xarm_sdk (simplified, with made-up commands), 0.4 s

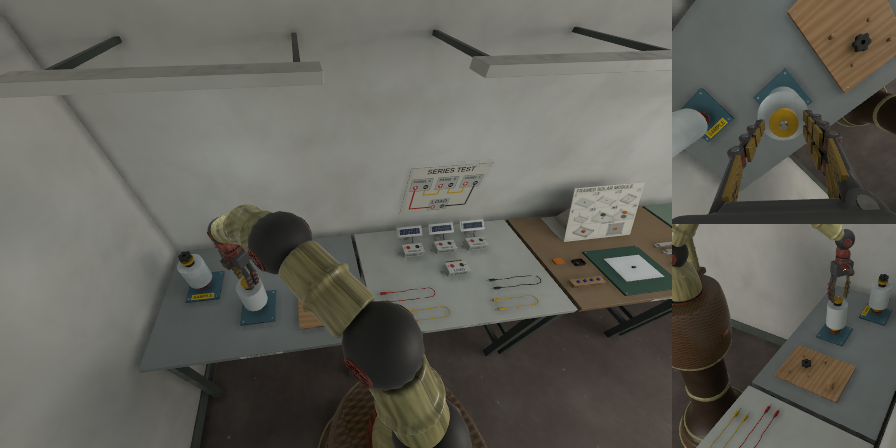R 661 320 246, -1 -1 -100, -77 -64 1, 63. Camera 58 171 1102, 65 -23 -73, -33 -94 1
arm.set_servo_cartesian([660.9, 320.2, 246.2, 179.5, 0.0, -50.1])
arm.set_gripper_position(403)

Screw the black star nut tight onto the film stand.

arm.set_servo_cartesian([642.6, 256.8, 278.3, 179.9, -0.2, -53.7])
arm.set_gripper_position(388)
